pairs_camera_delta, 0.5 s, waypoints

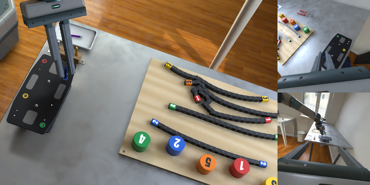R -569 -329 796, 80 58 18, -35 68 -65, 128. L -168 -53 904, 10 89 45, -88 29 -37, 15. Camera 839, 19 -52 -83

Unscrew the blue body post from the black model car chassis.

R: position x=+0 y=+0 z=+0 rotation rx=-0.1 ry=+0.0 rz=+0.0 | L: position x=+2 y=+1 z=+2 rotation rx=-7.1 ry=+20.3 rz=+33.0
